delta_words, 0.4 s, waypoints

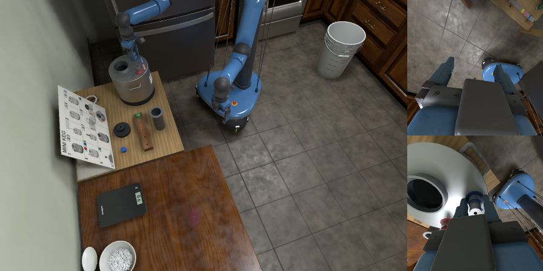R -420 1023 1175, 1 100 1, 26 -1 97, 38. L 62 1158 861, 0 100 0, -61 0 79, 94. Base. Camera 1250, -2 85 53, 100 3 0

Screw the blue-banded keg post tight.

R right 1 ccw 52 L right 0 B500500500
